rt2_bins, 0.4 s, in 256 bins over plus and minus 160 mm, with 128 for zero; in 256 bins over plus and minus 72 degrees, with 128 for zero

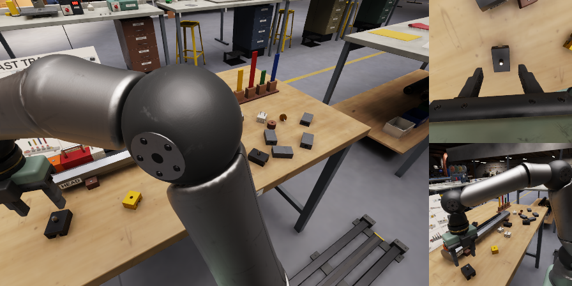R 405 304 936, 1 0 -100, -26 -97 0, 60. Base. Head -30 41. Camera 6 108 1330, 66 -37 -66, -49 -87 0

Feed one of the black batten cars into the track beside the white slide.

0 127 128 94 128 129 128 115 128 128 128 128 128
